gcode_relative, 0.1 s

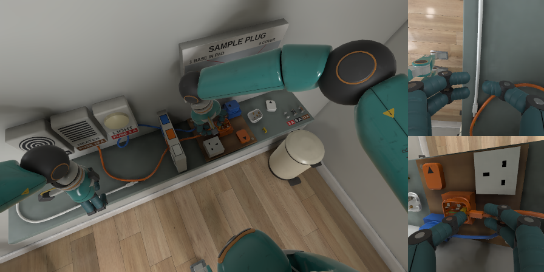R 521 -87 57, 2 -31 -95, -5 95 -31, 25, tips 0 -23 145, 12 20 146, -12 19 146. L 427 304 38, -1 0 -100, 100 8 -1, 15, tips 0 17 130, 12 -16 131, -12 -15 131. Base. Camera 212 94 633, 43 -21 -88, -35 -93 5

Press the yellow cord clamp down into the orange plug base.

T1 G91 G1 X-0.1 Y-0.7 Z8.8 A0.0 B0.0 C0.0 S22.7
T2 G91 G1 X0.0 Y0.0 Z0.0 A0.0 B0.0 C0.0 S15.7
